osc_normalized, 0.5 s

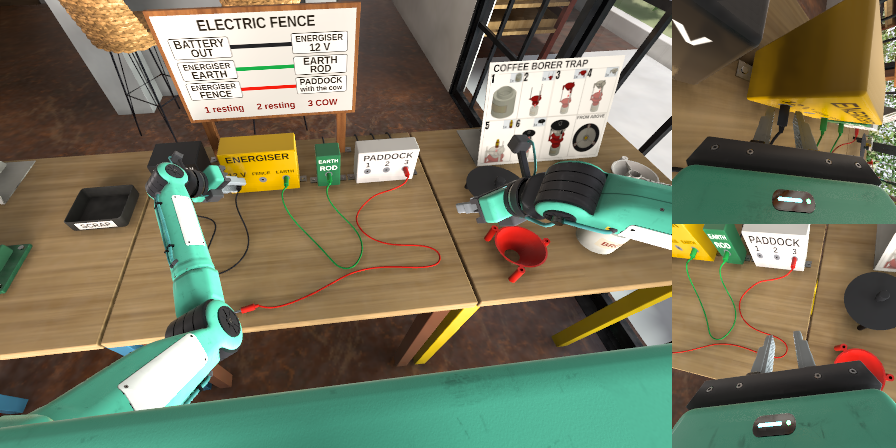R 514 -336 203, 59 20 -78, 34 -94 1, 29. L 776 204 56, 53 -55 -64, 1 -75 66, 29. Base. Camera 130 -10 691, 60 -7 -80, -11 -99 0

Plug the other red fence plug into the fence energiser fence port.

[-0.059, 0.408, -0.087, -0.010, 0.004, 0.264, 0.48, -0.278, 0.228, 0.259, 0.150, -0.059, -0.068, 0.48, -0.003, 0.000, 0.001]
